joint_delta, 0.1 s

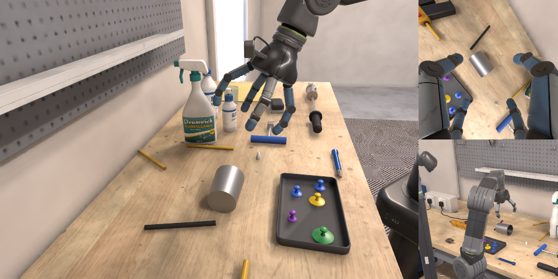R joints -41 -17 -60 106 164 -53 -71, 450 -225 1104, 47 -16 -87, -53 -84 -13, 122, tips 0 -69 147, 69 0 146, 0 69 146, -69 0 146. Camera 781 216 1332, -42 -78 -46, -86 50 -6

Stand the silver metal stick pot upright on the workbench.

R358435366486503506386500i500500500m500500500r500500500
